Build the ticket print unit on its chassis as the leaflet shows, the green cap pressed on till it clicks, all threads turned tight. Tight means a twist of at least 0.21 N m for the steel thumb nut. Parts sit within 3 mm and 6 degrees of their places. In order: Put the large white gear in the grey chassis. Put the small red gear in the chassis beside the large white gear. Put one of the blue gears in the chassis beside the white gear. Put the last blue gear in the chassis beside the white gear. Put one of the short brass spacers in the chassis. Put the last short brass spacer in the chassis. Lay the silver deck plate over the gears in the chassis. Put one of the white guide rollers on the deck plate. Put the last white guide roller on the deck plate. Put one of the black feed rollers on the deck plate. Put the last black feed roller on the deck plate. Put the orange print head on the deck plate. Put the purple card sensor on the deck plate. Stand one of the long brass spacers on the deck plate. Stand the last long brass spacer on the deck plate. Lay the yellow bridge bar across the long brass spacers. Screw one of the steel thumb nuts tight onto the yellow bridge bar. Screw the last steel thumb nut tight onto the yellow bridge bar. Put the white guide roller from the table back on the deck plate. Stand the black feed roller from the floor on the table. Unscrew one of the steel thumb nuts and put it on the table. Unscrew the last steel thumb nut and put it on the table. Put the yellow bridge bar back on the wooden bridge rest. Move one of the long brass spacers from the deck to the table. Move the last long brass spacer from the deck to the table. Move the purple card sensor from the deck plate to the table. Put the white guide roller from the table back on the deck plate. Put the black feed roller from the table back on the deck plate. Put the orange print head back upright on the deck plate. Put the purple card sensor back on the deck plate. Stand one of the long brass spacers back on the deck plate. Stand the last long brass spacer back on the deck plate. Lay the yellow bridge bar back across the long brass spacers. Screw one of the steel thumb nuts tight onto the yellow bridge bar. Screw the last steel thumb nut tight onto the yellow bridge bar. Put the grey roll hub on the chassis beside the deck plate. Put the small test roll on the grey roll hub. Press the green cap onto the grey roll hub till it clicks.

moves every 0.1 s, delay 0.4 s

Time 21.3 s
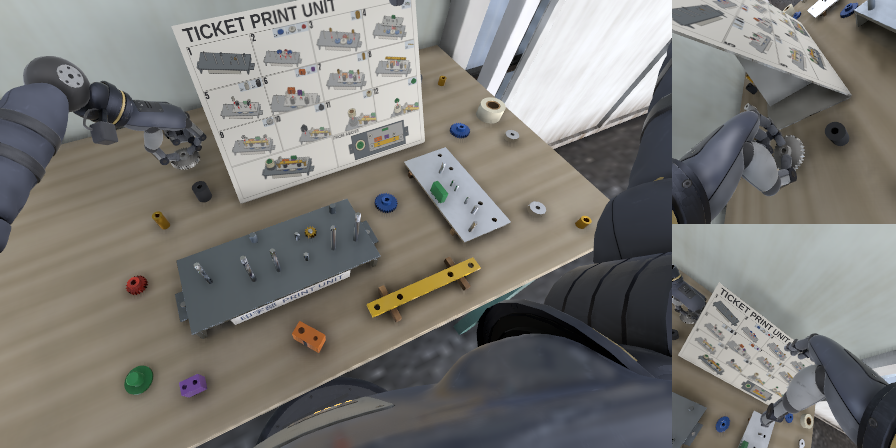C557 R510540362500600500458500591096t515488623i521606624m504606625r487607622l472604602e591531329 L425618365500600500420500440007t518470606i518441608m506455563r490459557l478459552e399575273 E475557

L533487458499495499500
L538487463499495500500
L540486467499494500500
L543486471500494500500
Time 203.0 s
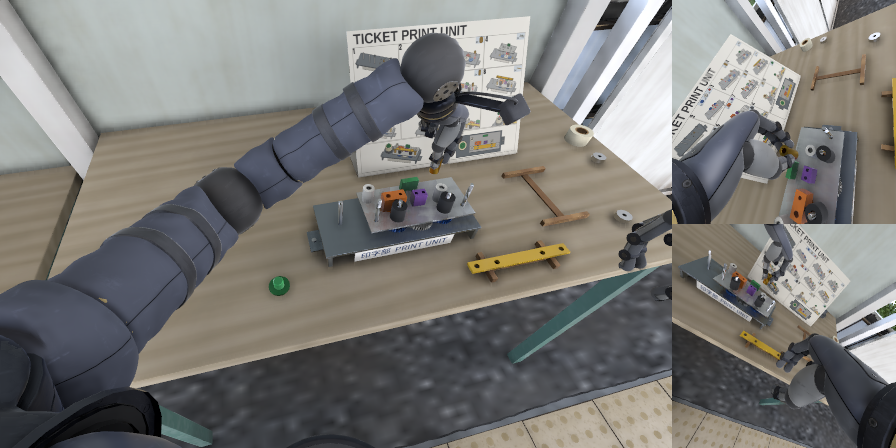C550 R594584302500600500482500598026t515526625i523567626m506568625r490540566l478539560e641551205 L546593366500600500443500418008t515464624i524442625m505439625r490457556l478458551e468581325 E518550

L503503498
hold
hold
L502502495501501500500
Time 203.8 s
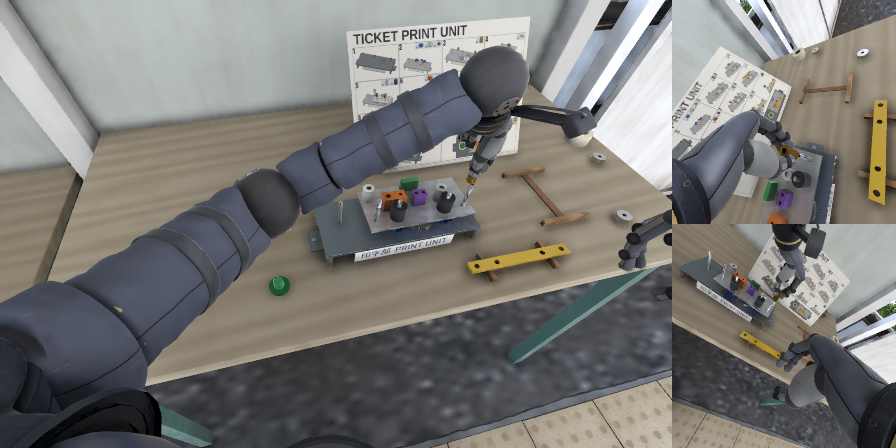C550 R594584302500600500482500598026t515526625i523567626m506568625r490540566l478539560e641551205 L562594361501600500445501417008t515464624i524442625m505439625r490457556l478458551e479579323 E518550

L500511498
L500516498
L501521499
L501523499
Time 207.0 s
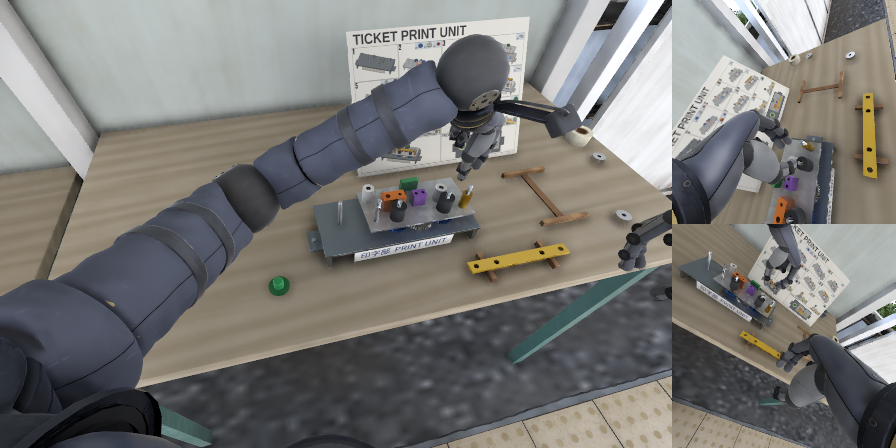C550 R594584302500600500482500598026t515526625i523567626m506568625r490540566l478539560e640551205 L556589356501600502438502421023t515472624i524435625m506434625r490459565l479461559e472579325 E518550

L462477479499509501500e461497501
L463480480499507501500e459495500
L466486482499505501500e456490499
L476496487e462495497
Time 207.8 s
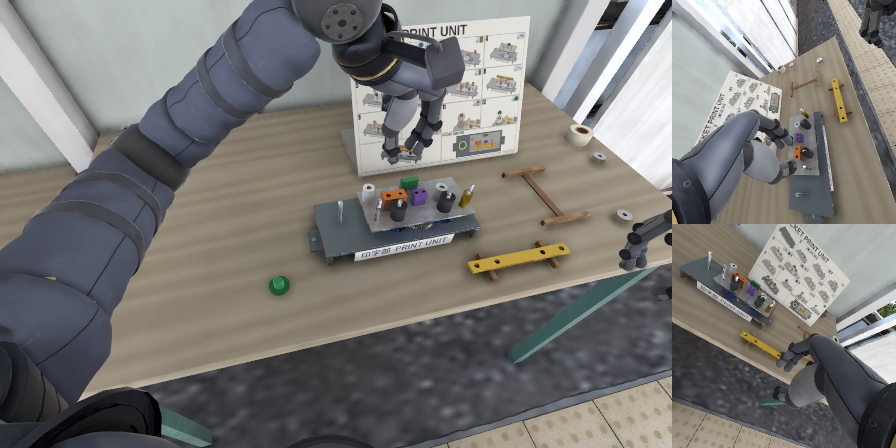C550 R594583302500600500482500598026t515526625i523567626m506568625r490540566l478539560e641551205 L522568340501600501421501439023t515472624i524435625m506434625r490460566l478461559e443568331 E518550

hold
L501501498 B500500499
B500500494
B500500483
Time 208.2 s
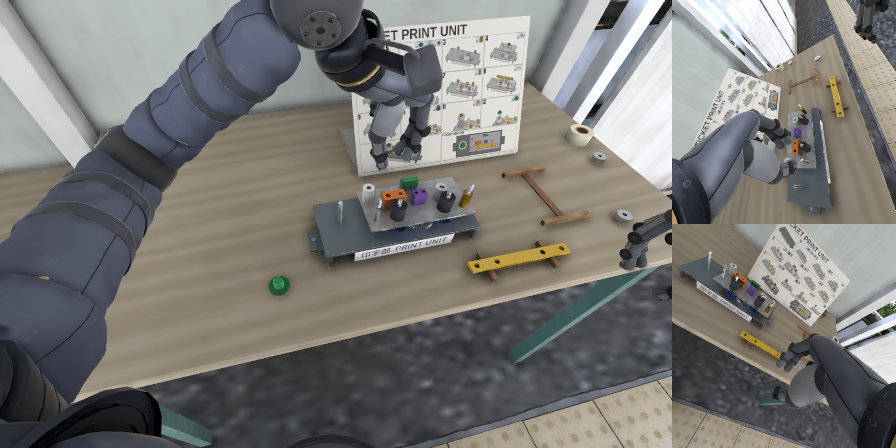C550 R594583302500600500482500598026t515526625i523567626m506568625r490540566l478539560e641551205 L520569338501600500421501439023t515472624i524435625m506434625r490460566l478461559e439568330 E518550

B500500471
R503502497 L504500498 B500500459
L504500498500501500500 B500500449
R503501497 B500500440
B500500433
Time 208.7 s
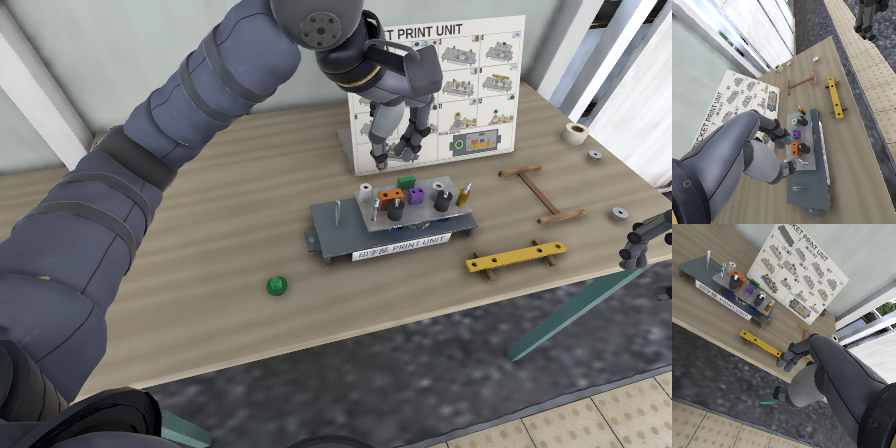C550 R594583302500600500482500598026t515526625i523567626m506568625r490540566l478539560e641551205 L520569338501600500421501439023t515472624i524435625m506434625r490460566l478461559e439568330 E518550

B501500429
R502501498 B501500425
L502501498 B501500421
R502502498 B500500420
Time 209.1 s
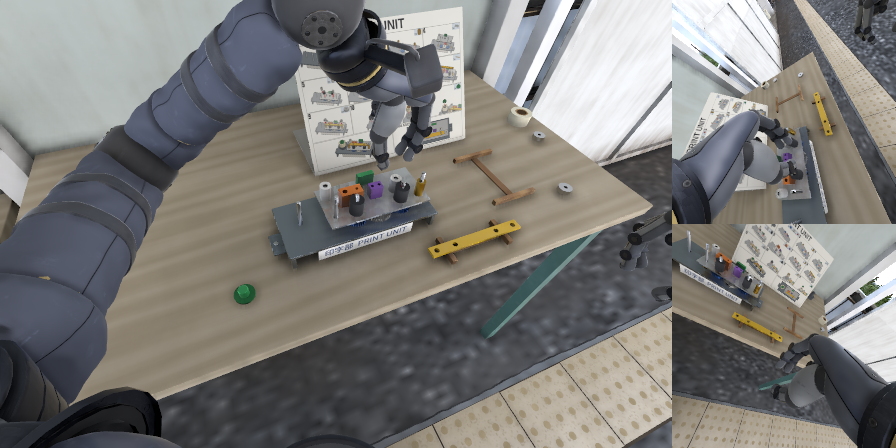C550 R595584301500600500482500598026t515526625i523567626m506568625r490540566l478539560e641551205 L520569338501600500420501440023t515472624i524435625m506434625r490460566l478461559e439568330 E518550

B499500423
B499500428
B500500432
B500500439
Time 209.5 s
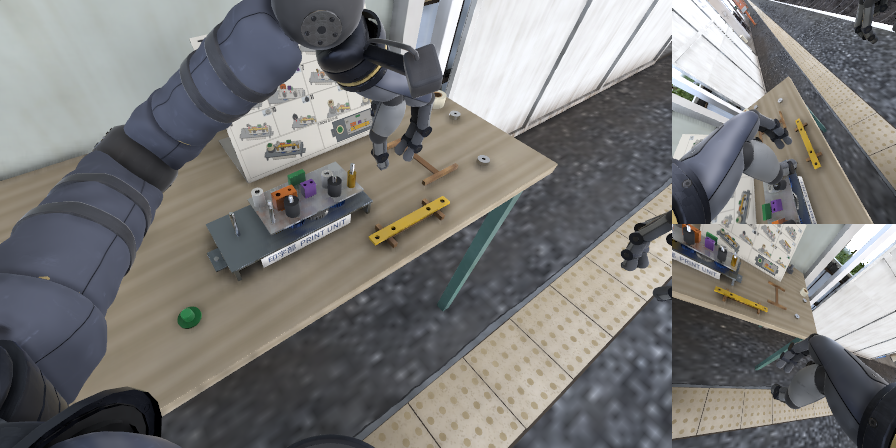C550 R595583301500600500482500598026t515526625i523567626m506568625r490540566l478539560e641551205 L520569338501600500420501439023t515472624i524435625m506434625r490460566l478461559e439568330 E518550

B500500446
L493504507 B500500457
R490500509 B501500468
B501500480
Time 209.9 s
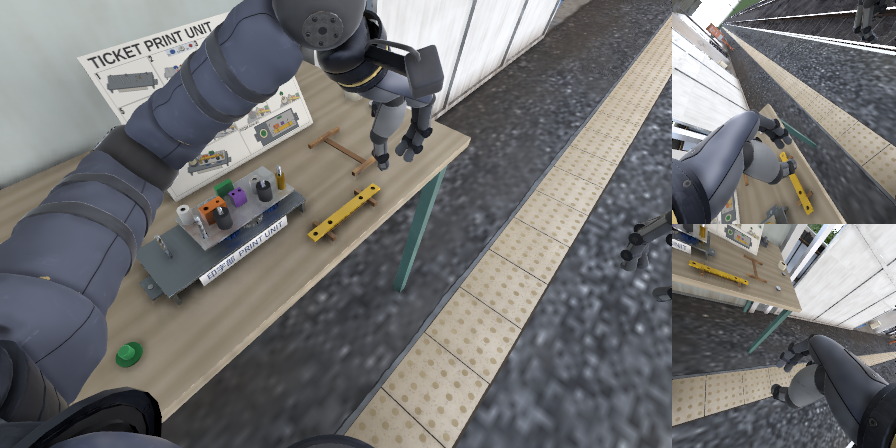C550 R594584302500600500482500598026t515526625i523567626m506568625r490540566l478539560e640551207 L520569339501600500420501440023t515472624i524435625m506434625r490460566l478461559e438568332 E518550

R490501512
L495504507 B504500500
L500501500500500500500 B510500501
B518500500
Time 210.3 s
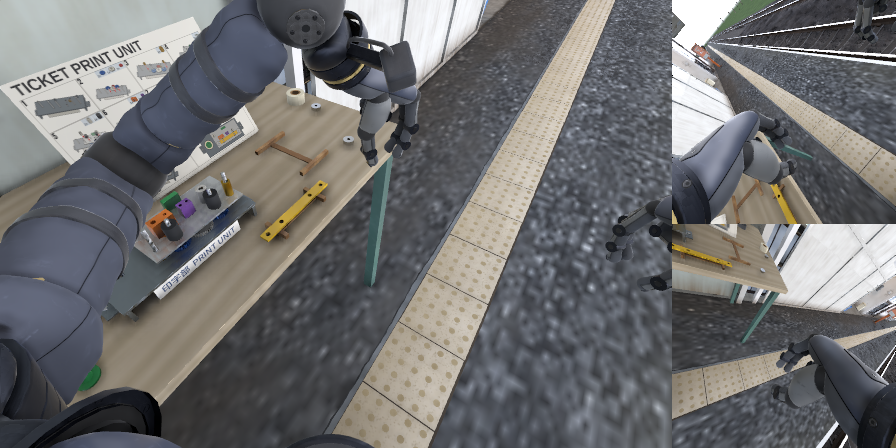C549 R590584308499600501482499598026t515526625i523567626m506568625r490540566l478539560e633552221 L515568345500600501420501440023t515472624i524435625m506434625r490460566l478461559e427570338 E518550

B525500499
R506503497 B532500498
B539500498
B545500499
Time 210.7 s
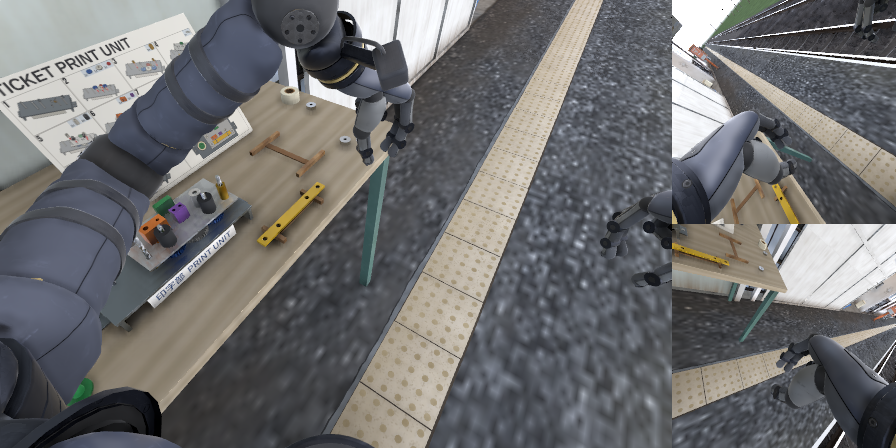C550 R590584307500600500482500598026t515526625i523567626m506568625r490540566l478539560e638551218 L515570344501600500421501439023t515472624i524435625m506434625r490460566l478461559e431570334 E518550

B551500500
B556500499
L503501500 B561500500
B564500500
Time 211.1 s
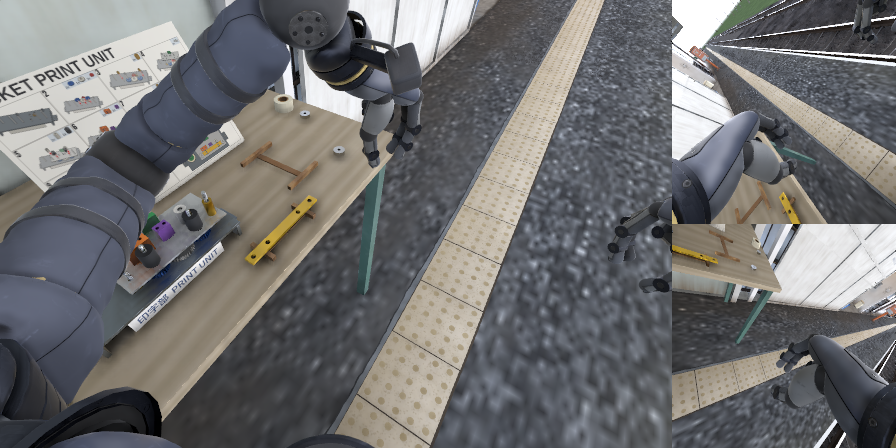C549 R591584306499600501482499598026t515526625i523567626m506568625r490540566l478539560e636552217 L516569343500600501420501439023t515472624i524435625m506434625r490460566l478461559e431570336 E518550

B567499500
B570499499
B572500501
B573500503
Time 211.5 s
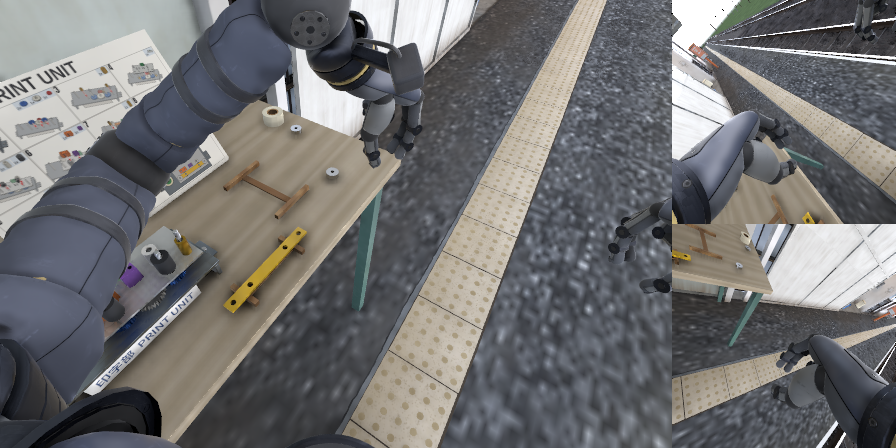C551 R593583303501600499482501598026t515526625i523567626m506568625r490540566l478539560e642551208 L518570340501600499421501439023t515472624i524435625m506434625r490460566l478461559e438569329 E518550

B574500502
B574500501
B572500501
B569500501
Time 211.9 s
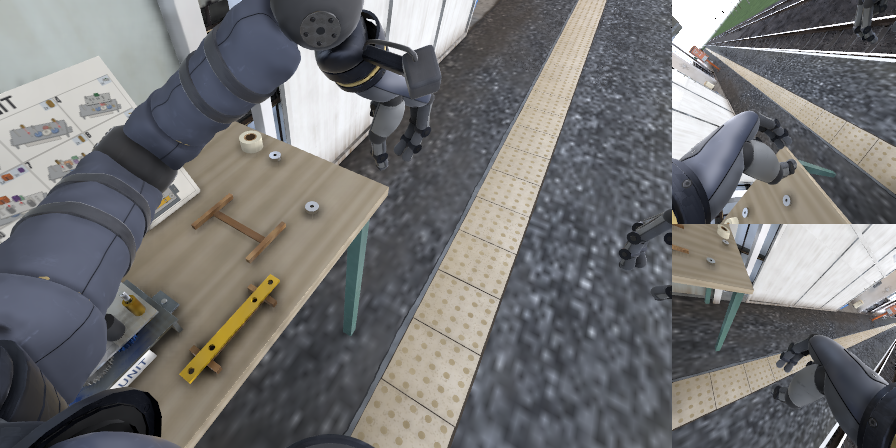C550 R594584303499600501482499598026t515526625i523567626m506568625r490540566l478539560e638551209 L519568339500600501420501439023t515472624i524435625m506434625r490460566l478461559e436568333 E518550

B566500500
B563500500
B559500499
B554500499
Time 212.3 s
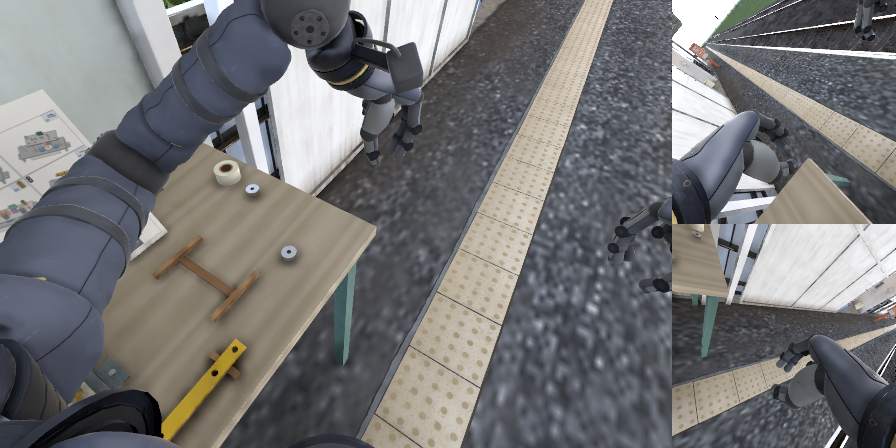C550 R592584305500600500482500598026t515526625i523567626m506568625r490540566l478539560e639551212 L517570342501600500421500439023t515472624i524435625m506434625r490460566l478461559e434569331 E518550

B549500500
B544500501
B537500500
B530500500
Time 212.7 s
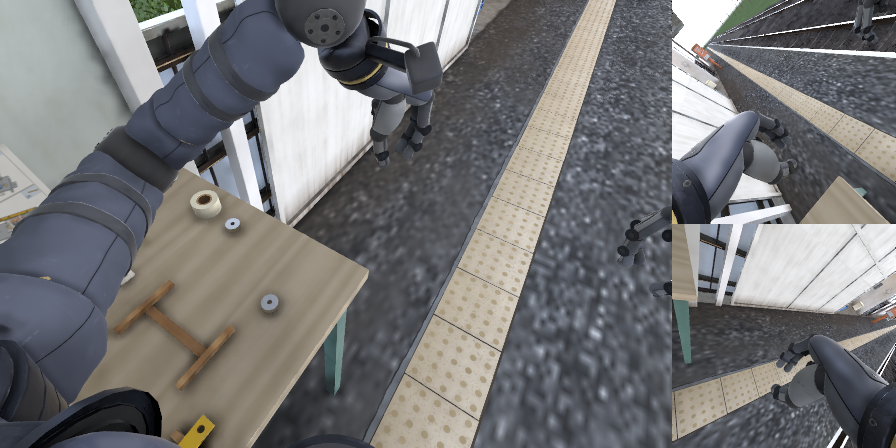C550 R595583304500600501482499598026t515526625i523567626m506568625r490540566l478539560e642551211 L521568341501600501420501439023t515472624i524435625m506434625r490460566l478461559e440568334 E518550

B523500500
B516500500
B508500500
B502500501
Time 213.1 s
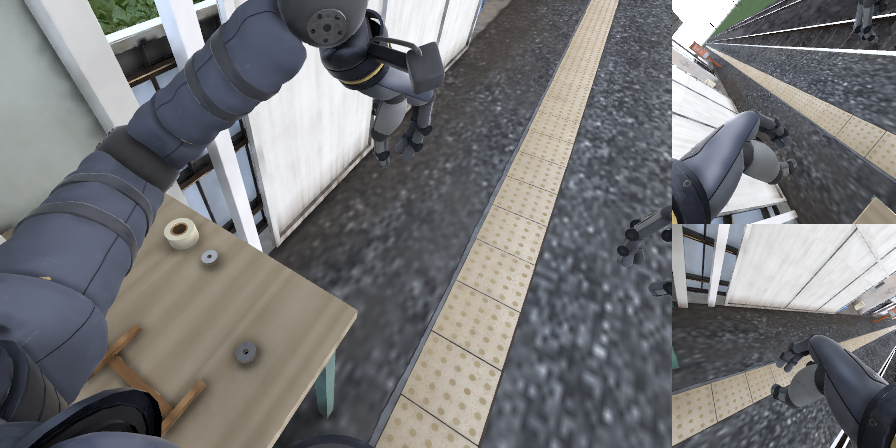C550 R596583304500600500482500598026t515526625i523567626m506568625r490540566l478539560e643551210 L521569341501600500421500439023t515472624i524435625m506434625r490460566l478461559e442568333 E518550

B500500505
B500500511
B500500518
B500500524
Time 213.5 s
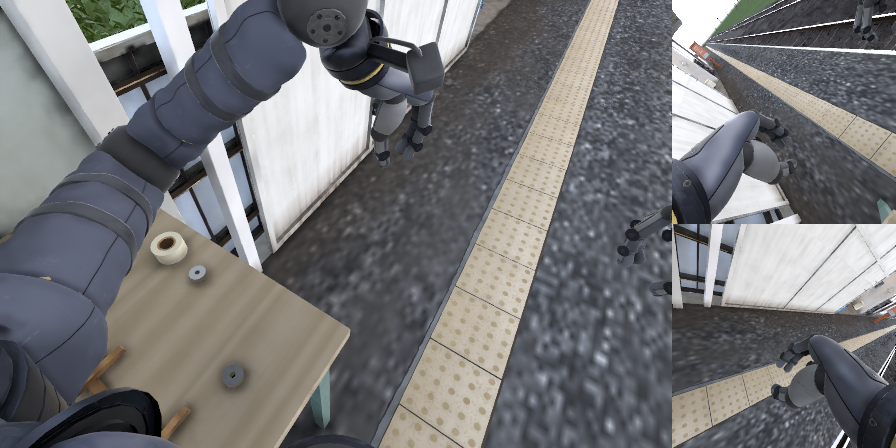C550 R595584304500600500482500598026t515526625i523567626m506568625r490540566l478539560e642551209 L521569341501600500421500439023t515472624i524435625m506434625r490460566l478461559e440568332 E518550

L500501500 B500500529
L500500499 B500500534
R501501499 B500500539
B500500544
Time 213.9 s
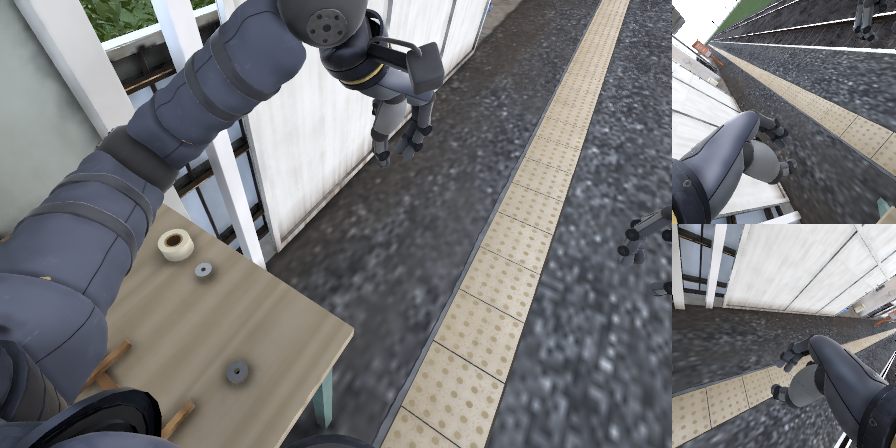C550 R595583304500600500482500598026t515526625i523567626m506568625r490540566l478539560e642551210 L521569341500600500421501439023t515472624i524435625m506434625r490460566l478461559e440568333 E518550

B500500548
B500500553
R501501500 B500500558
L500501498 B500500563
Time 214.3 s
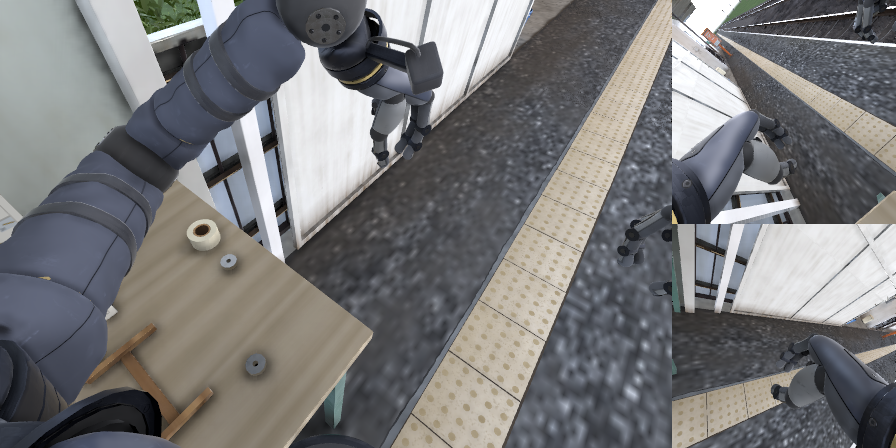C550 R595583304500600500482500598026t515526625i523567626m506568625r490540566l478539560e642551210 L521569341501600500421501439023t515472624i524435625m506434625r490460566l478461559e440568333 E518550

B499500567
B499500569
B499500572
B500500575
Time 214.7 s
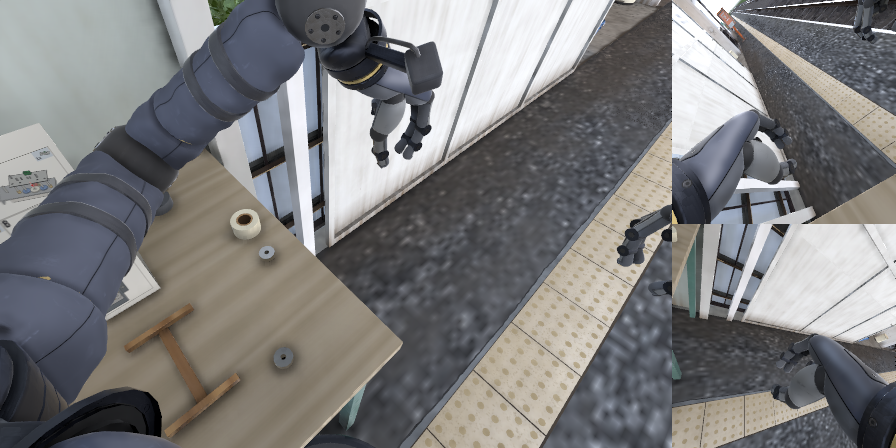C550 R595584304500600500482500598026t515526625i523567626m506568625r490540566l478539560e641551212 L520569340500600500421500439023t515472624i524435625m506434625r490460566l478461559e437568330 E518550

R490499505500499499500 L490503505499499499500 B501500579
B501500582
B500500583
B500500584
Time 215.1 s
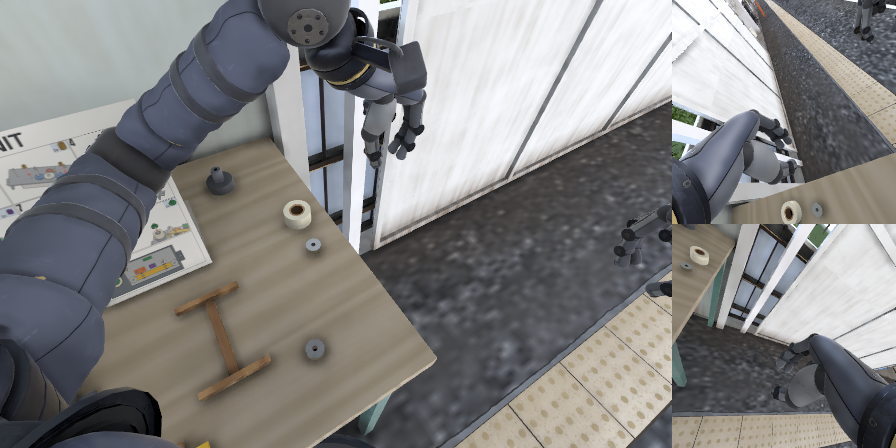C550 R591584303499600501482499598026t515526625i523567626m506568625r490540566l478539560e635551211 L516568340500600501420500439023t515472624i524435625m506434625r490460566l478461559e430568332 E518550

B500500585
B500500587
R498501501 B500500588
B500500588
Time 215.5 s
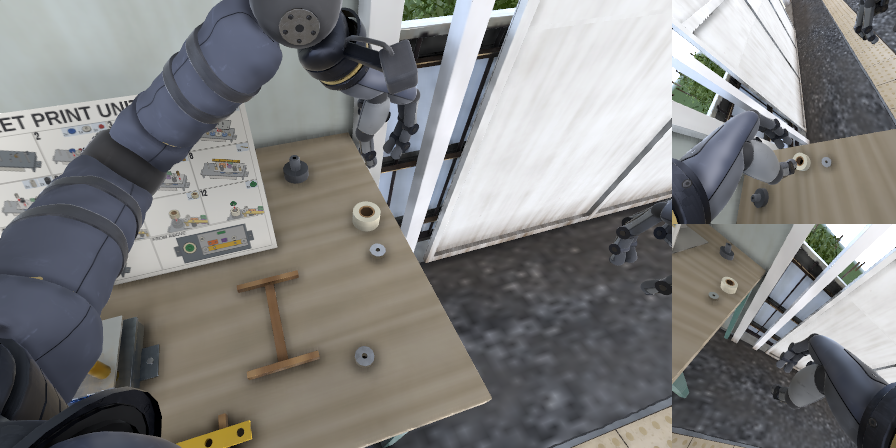C550 R590583303500600500481500598026t515526625i523567626m506568625r490540566l478539560e637550210 L515569340501600500421501439023t515472624i524435625m506434625r490460566l478461559e431568330 E518550

B500500587
B500500587
B500501586
B500501585
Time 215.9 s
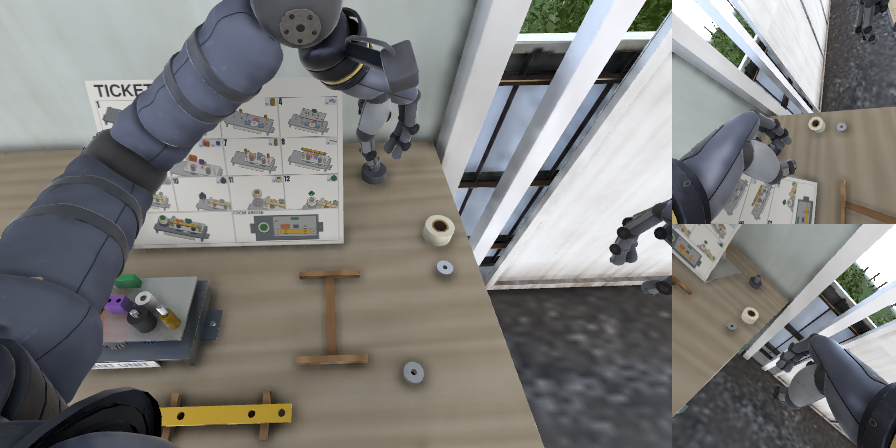C550 R590583303500600500482500598026t515526625i523567626m506568625r490540566l478539560e637551210 L516569340501600500421500439023t515472624i524435625m506434625r490460566l478461559e431568330 E518550

B499500585
B499500582
B499500578
B499500574
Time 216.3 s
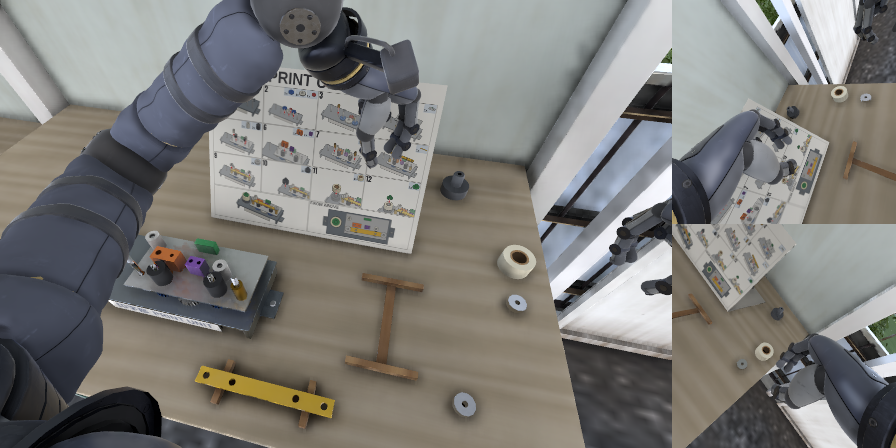C550 R590583303500600500482500598026t515526625i523567626m506568625r490540566l478539560e637551210 L516569340501600500421501439023t515472624i524435625m506434625r490460566l478461559e431568331 E518550

B500500572
B501500568
B501500565
L500501499 B500500560
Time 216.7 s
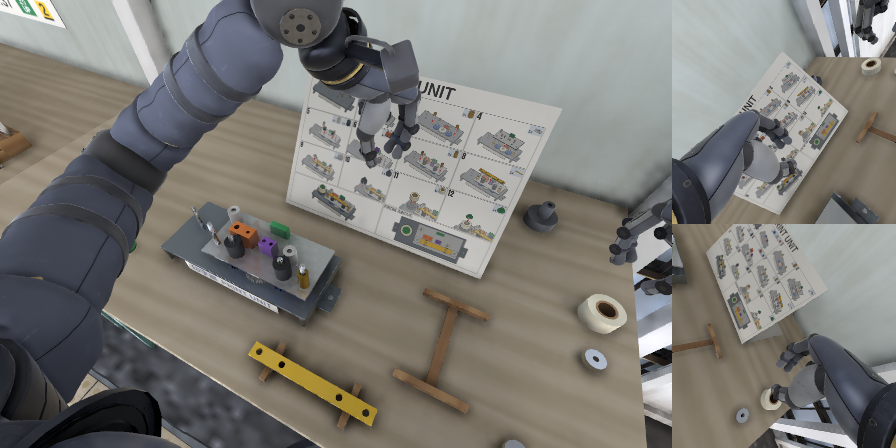C550 R590583303500600500482500598026t515526625i523567626m506568625r490540566l478539560e637551210 L516569340501600500421501439023t515472624i524435625m506434625r490460566l478461559e431568330 E518550

R500500498 B500500556
B500500551
B500500547
B500500542
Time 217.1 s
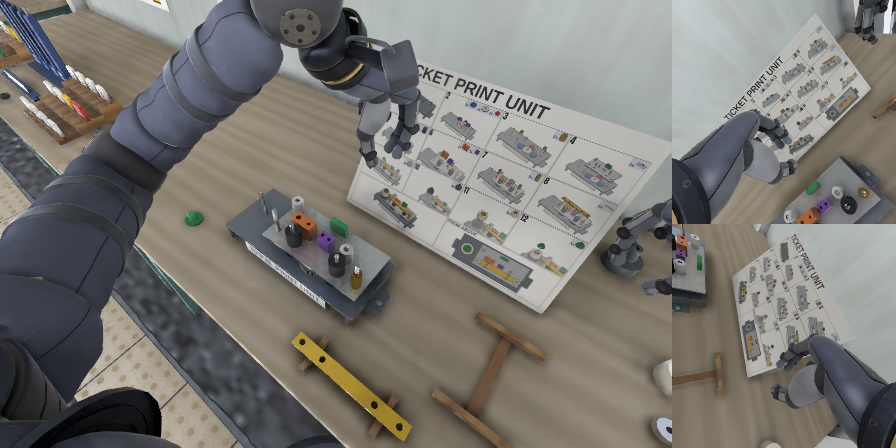C550 R590583303500600500482500598026t515526625i523567626m506568625r490540566l478539560e637551214 L516569340501600500421501439023t515472624i524435625m506434625r490460566l478461559e428568329 E518550

R500501498 B500500537
L500500498 B500500531
B500500525
L501500498 B500500520
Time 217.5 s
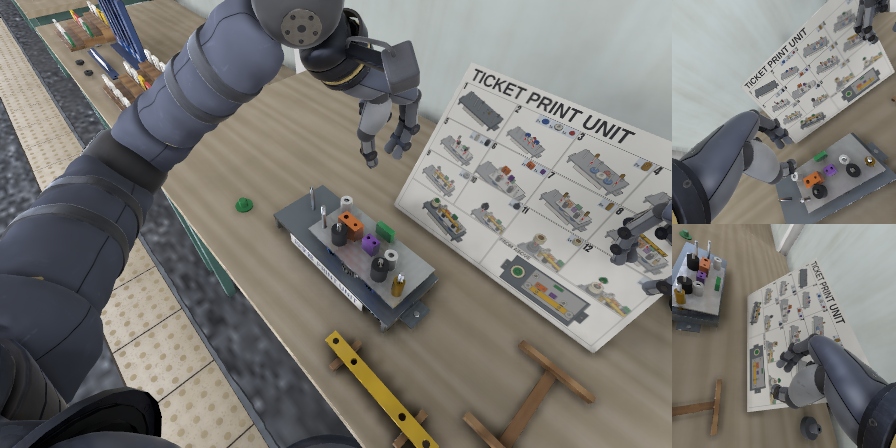C550 R591583303500600500482500598026t515526625i523567626m506568625r490540566l478539560e637551210 L516569340501600500421501439023t515472624i524435625m506434625r490460566l478461559e431568330 E518550

B500500515
R500500498500501500500 B500500509
R500500498
hold
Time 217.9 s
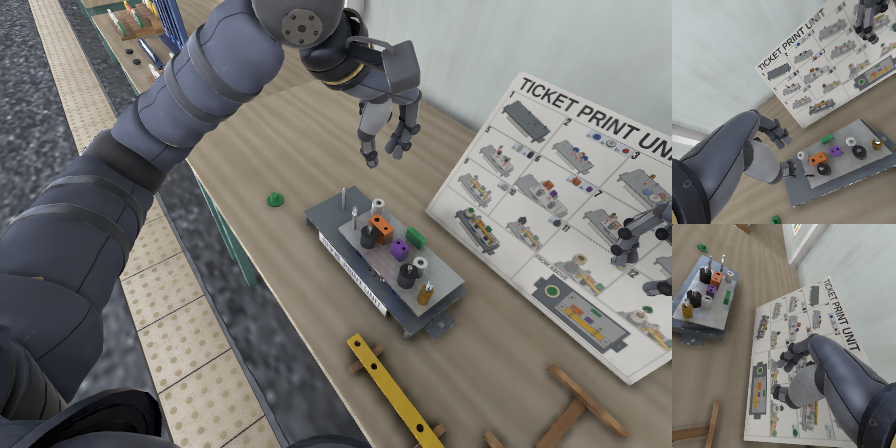C550 R591583303500600500482500598026t515526625i523567626m506568625r490540566l478539560e637551210 L516569340501600500421501439023t515472624i524435625m506434625r490460566l478461559e431568330 E518550

hold
hold
hold
E497500
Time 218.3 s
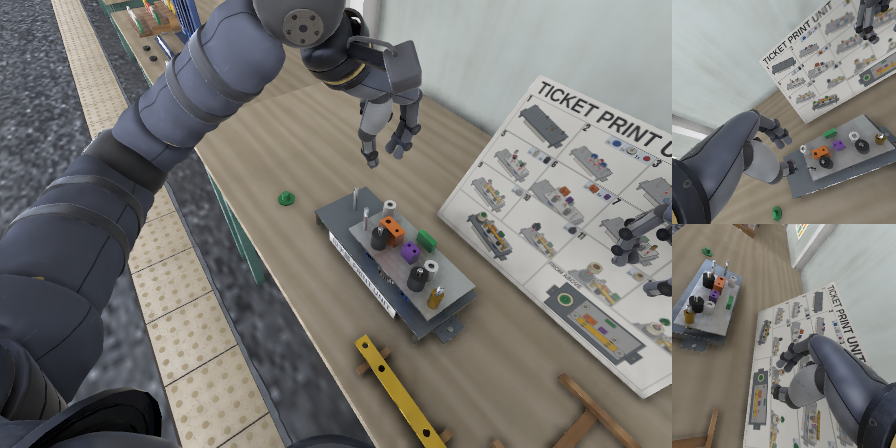C550 R591583303500600500482500598026t515526625i523567626m506568625r490540566l478539560e637551210 L516569340501600500421501439023t515472624i524435625m506434625r490460566l478461559e432568330 E518550

E479500
E449500
E417500
E398500
E399500
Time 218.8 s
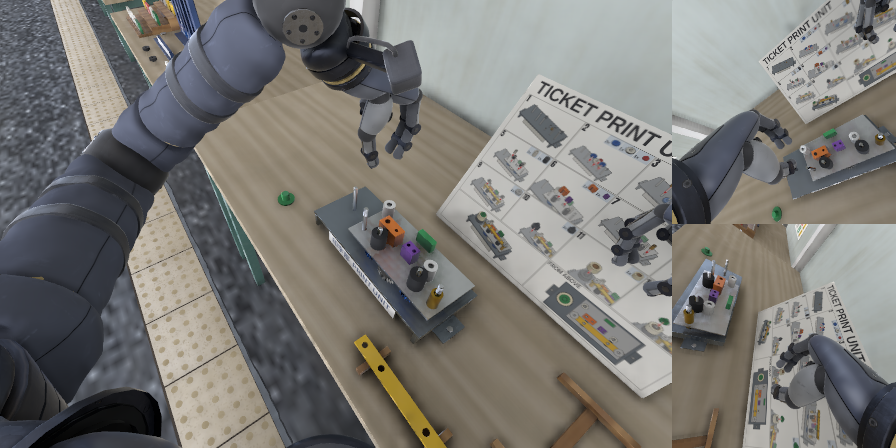C550 R591583303500600500482500598026t515526625i523567626m506568625r490540566l478539560e637551210 L516569340501600500421501439023t515472624i524435625m506434625r490460566l478461559e431568330 E518550

E422500
hold
hold
hold
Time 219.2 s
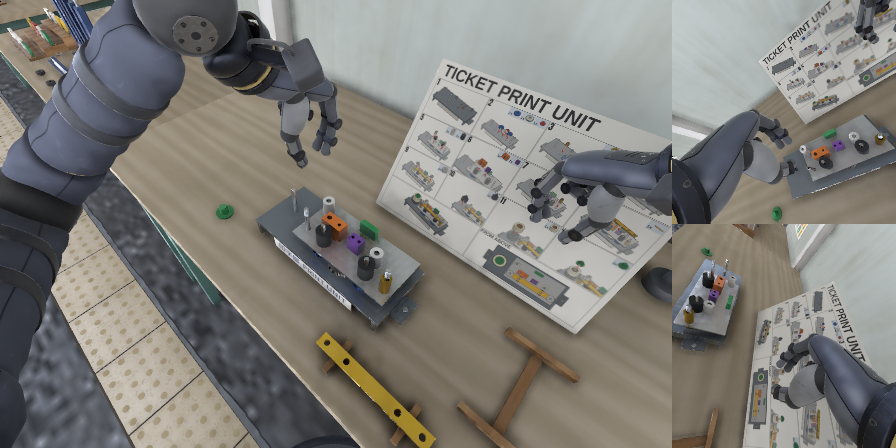C550 R567583325500600500456500590026t515526625i523567626m506568625r490540566l478539560e638551249 L485569340501600500441501419023t515472624i524435625m506434625r490460566l478461559e407568307 E502550

hold
hold
hold
hold
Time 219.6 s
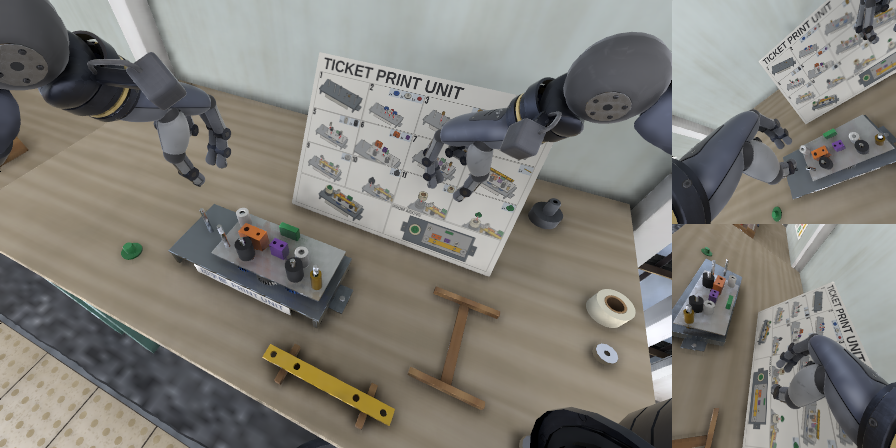C550 R541583339500600500434500575026t515526625i523567626m506568625r490540566l478539560e629551283 L458569332501600500464501407023t515472624i524435625m506434625r490460566l478461559e391568281 E487550

R502491503t500494500i500506500m500505501
R505480508
R508467514m500504500
R510459520501498499500
R514456525504495498500
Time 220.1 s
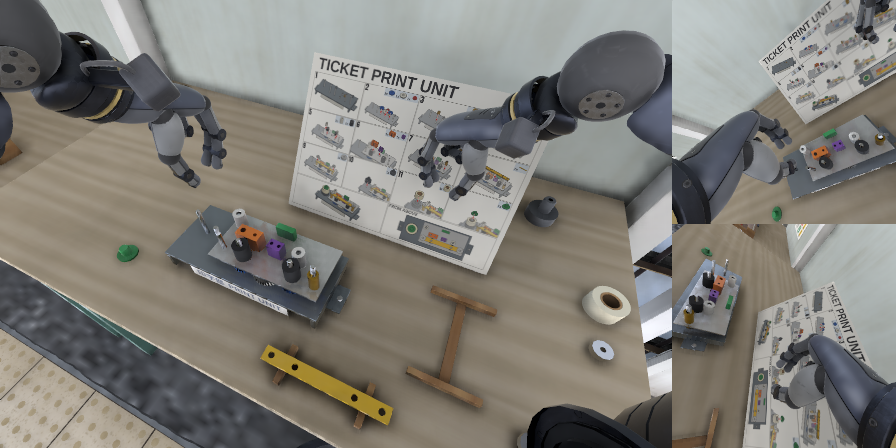C550 R540583340500600500433500574026t515526625i523567626m506568625r490540566l478539560e628551285 L457569332501600500465501406023t515472624i524435625m506434625r490460566l478461559e390568279 E486550

R519458529506492498500
R524464532509489497500
R527470535511487497500
R530478538512487497500
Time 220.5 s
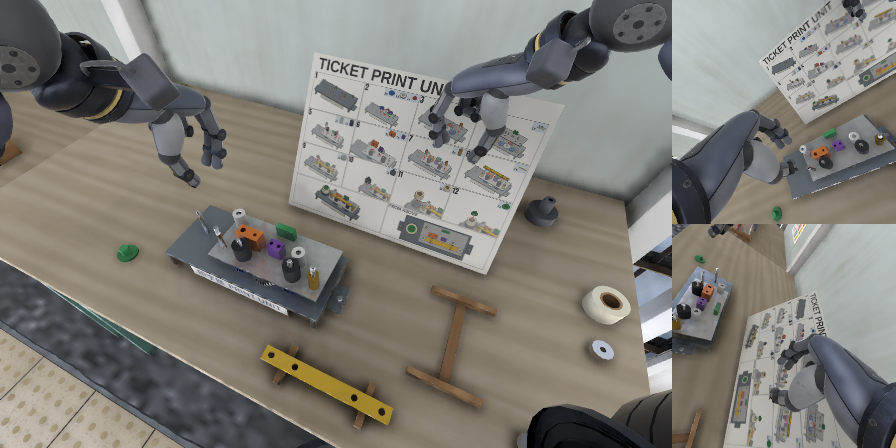C550 R544568348501600501432499573037t515521625i523573626m506572625r490540566l478539560e626549289 L457569332501600500465501406023t515472624i524435625m506434625r490460566l478461559e390568279 E486550

R532486540512486498500
R533498540512486498500e495500507
R533510539512486499500
R531524535513486500500
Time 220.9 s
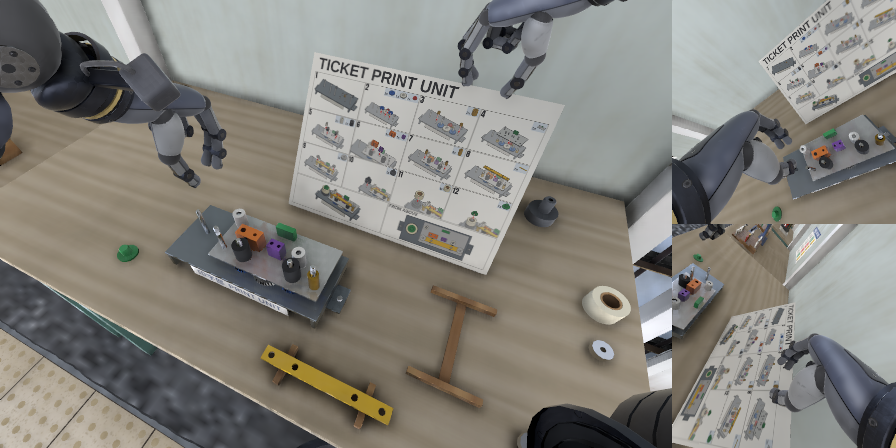C550 R554553363503599515420493560037t515520625i523573626m506573625r490540566l478539560e623546293 L457569332501600500465501406023t515472624i524435625m506434625r490460566l478461559e390568279 E486550

R527538529513486500500
R523546522513486501500
R518551516512486501500
R514554513512486502500
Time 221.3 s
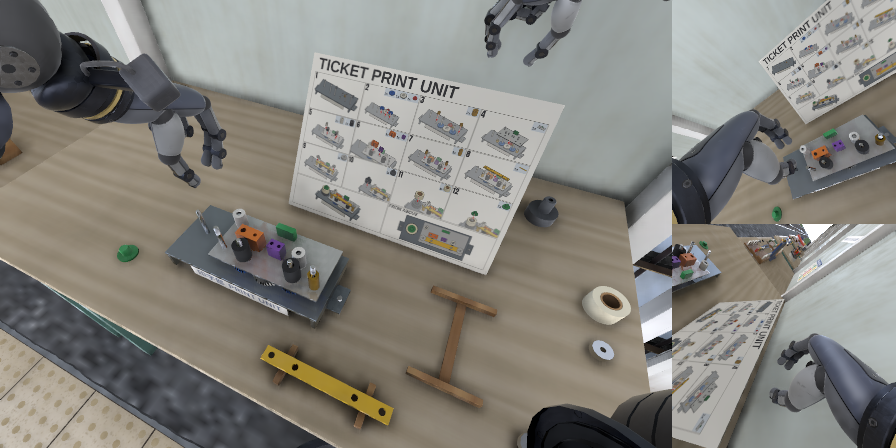C550 R567553381499595532410486540037t515520625i523573626m506573625r490540566l478539560e623547294 L457569332501600500465501406023t515472624i524435625m506434625r490460566l478461559e390568279 E486550

R511554512512486503500
R506552512510488503500
R500549511508491502500e487519517
R493543509506494502500e486517518
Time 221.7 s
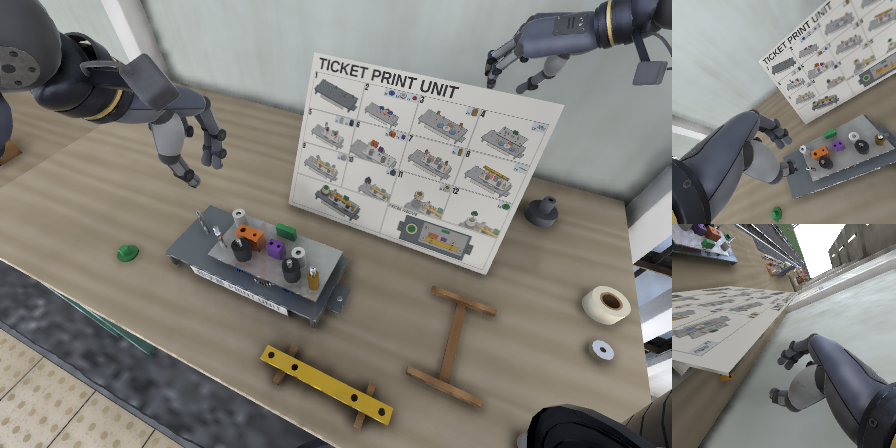C550 R576573391489588547404479518037t515520625i523573626m506573625r490540566l478539560e624553292 L457569332501600500465501406023t515472624i524435625m506434625r490460566l478461559e390568279 E486550

R489536508504496501500
R484532507
R480530507
R477528507
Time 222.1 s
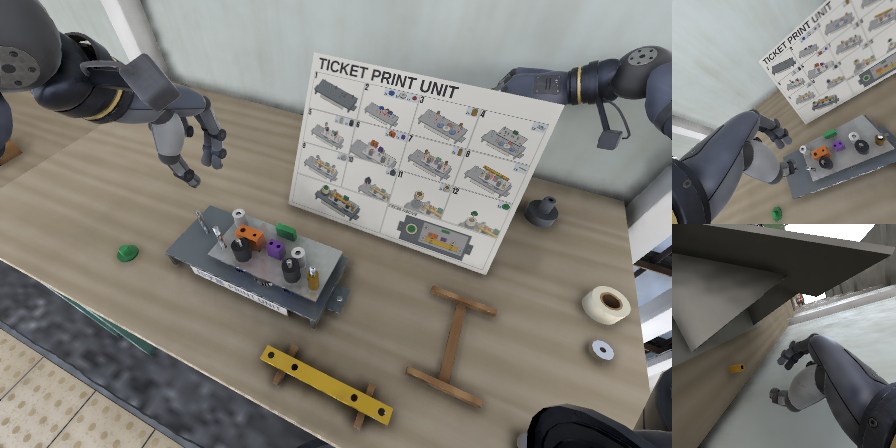C550 R578592397478581554404474501037t515520625i523573626m506573625r490540566l478539560e622561293 L457569332501600500465501406023t515472624i524435625m506434625r490460566l478461559e390568279 E486550

R477527506
R480522504
R485516503
R492509501
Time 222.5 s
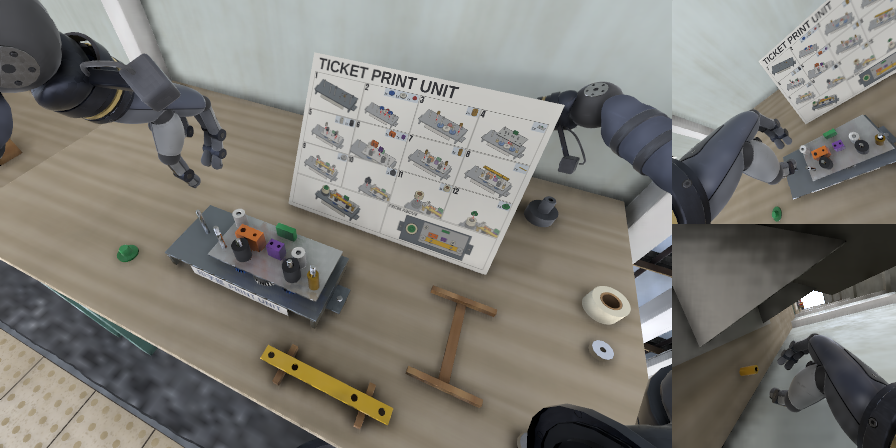C550 R571607401475579556404472497037t515520625i523573626m506573625r490540566l478539560e618567298 L457569332501600500465501406023t515472624i524435625m506434625r490460566l478461559e390568279 E486550

hold
hold
hold
hold
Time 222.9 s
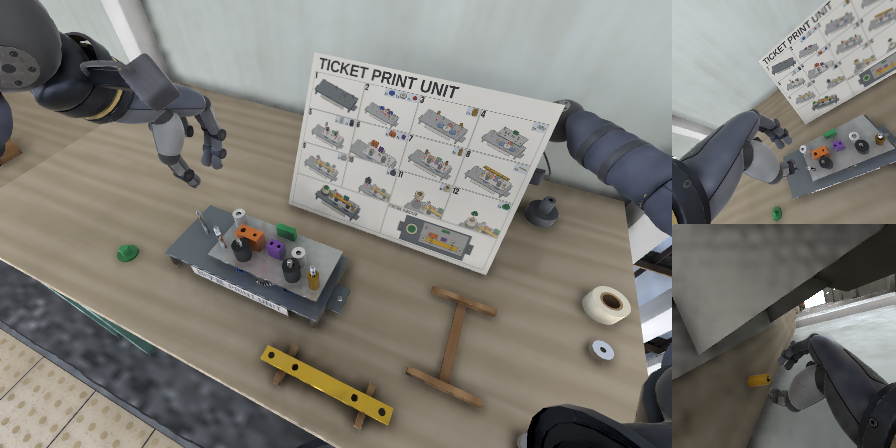C550 R562617404476579556404473497037t515520625i523573626m506573625r490540566l478539560e613572302 L457569332501600500465501406023t515472624i524435625m506434625r490460566l478461559e390568279 E486550

hold
R498499498
hold
R498499498
hold
R500500498
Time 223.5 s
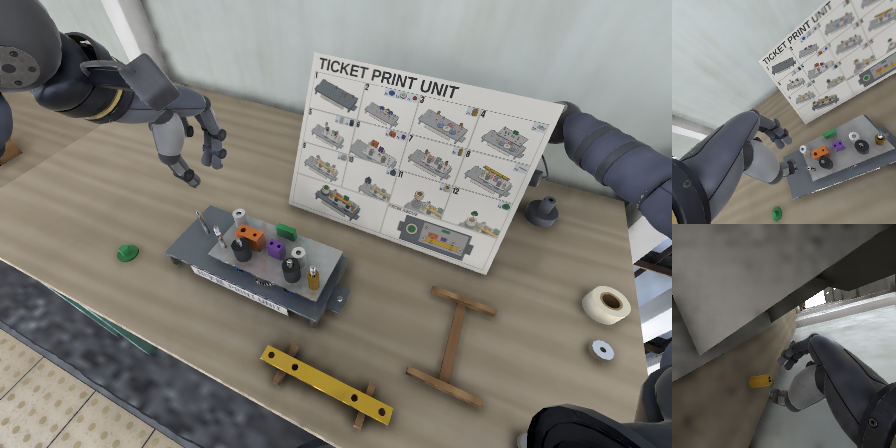C550 R562617404476579556404473497037t515520625i523573626m506573625r490540566l478539560e613573302 L457569332501600500465501406023t515472624i524435625m506434625r490460566l478461559e390568279 E486550

hold
R501502498t500504500i500498500m500499500
R503506498t501508499i500496499m500497499r500500499l500500499
R505511497t500502500i500498500m500498500r500499500l501500500
R504514497501499501500
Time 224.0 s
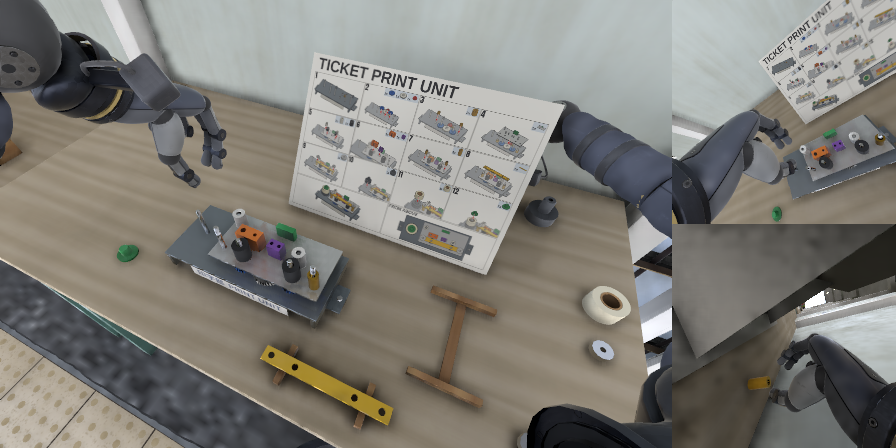C550 R562616403476579556404473497037t515520625i523573626m506573625r490540566l478539560e613573302 L457569332501600500465501406023t515472624i524435625m506434625r490460566l478461559e390568279 E486550

R502516498
R501514499e490505508
R500511498r500501500
R500505498
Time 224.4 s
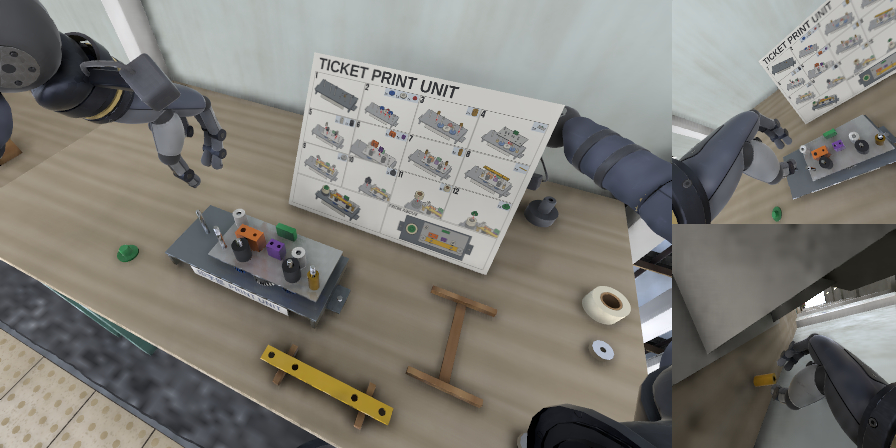C550 R563619403476579556404473497030t515526624i523570625m506570625r490540566l479539559e613574302 L457569332501600500465501406023t515472624i524435625m506434625r490460566l478461559e390568279 E486550

hold
hold
R501500499500500499500t500503500i500497500m500498500
R501501499499501499500t500506500i500494500m500495500
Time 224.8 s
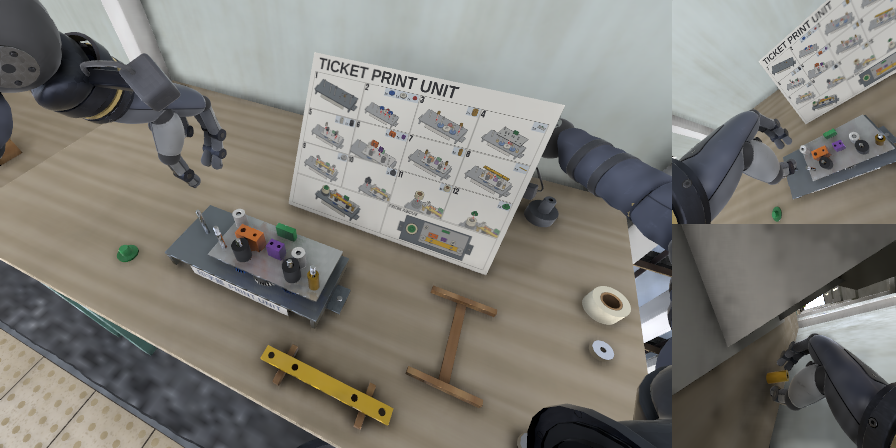C550 R563625403475578557404472496032t515523625i523571626m506571625r490540566l479539559e612576302 L457569332501600500465501406023t515472624i524435625m506434625r490460566l478461559e390568279 E486550

Ri500494500m500495500
R500500498500500500500t500506500i500494500m500495500
Rt500505500i500494500m500495500
Rt500505500i500494500m500495500
Rt500505500i500494500m500495500
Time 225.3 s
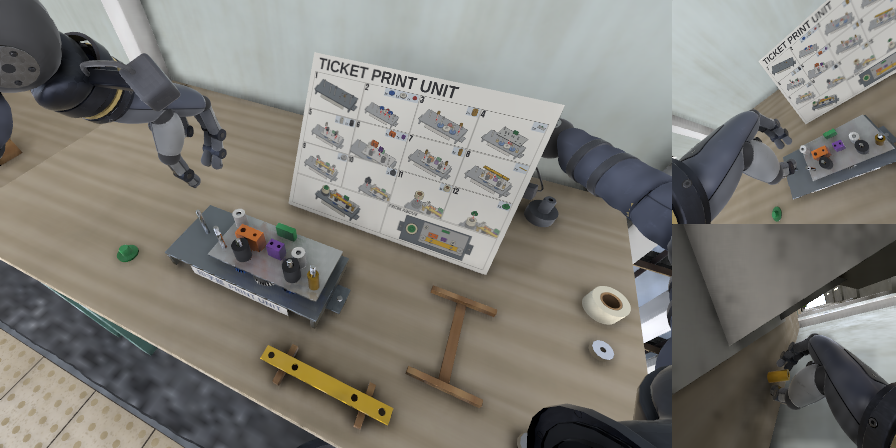C550 R564625403475579556404473496027t515526625i523568626m506568625r490540566l479539559e612576302 L457569332501600500465501406023t515472624i524435625m506434625r490460566l478461559e390568279 E486550

Rt500502499i500498499m500499499
Rt501508497i499496498m500497498r500500499l500500499
Rt502515495i499494497m500495497r500500497l500500498
Rt502518494i499491497m499493497l501500497
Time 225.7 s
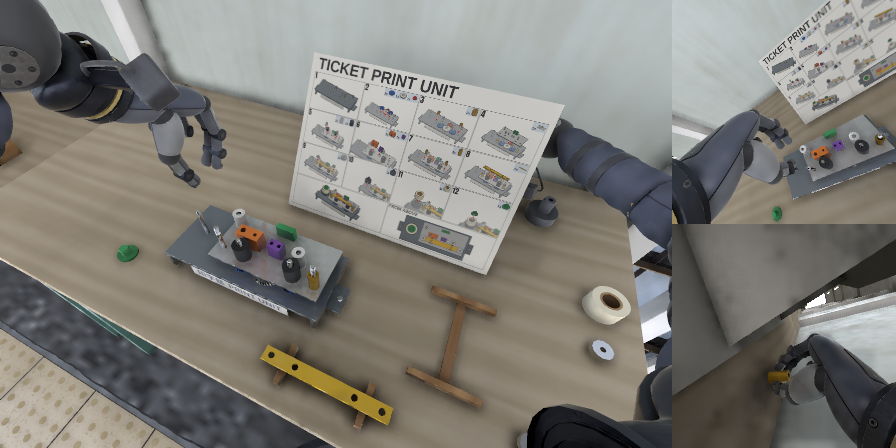C550 R564625403475579556404473496014t515532625i524560626m506562626r490540566l479539559e612576302 L457569332501600500465501406023t515472624i524435625m506434625r490460566l478461559e390568279 E486550

Rr500500497
R500499498i498491497r500500497l501500497 L499499498
R500493498r500500497 L497493497
R501485498r500500497l500500498 L492487496
